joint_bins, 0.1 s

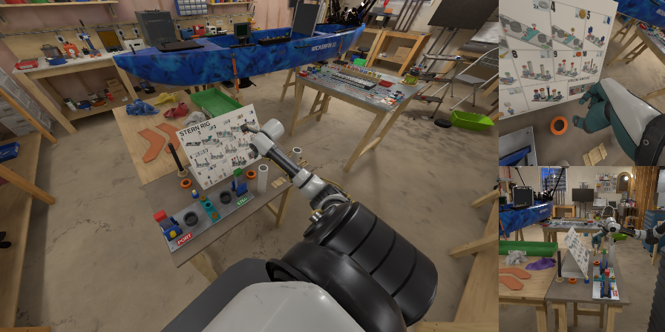R joints 10 43 100 26 -79 57, 482 -477 992, 10 23 -97, 69 -72 -10, 15, tips 15 26 124, 15 68 126, 6 43 74, -10 40 66, -21 39 60. Torso joints 444. Base. Head -41 47. Camera 52 -60 1546, 51 -45 -73, -66 -75 0

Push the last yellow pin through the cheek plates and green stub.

128 128 128 128 128 128 39 128 128 128 128 128 128 128 128 128 128 128 128 128 128 128 128 128 117 125 128 128
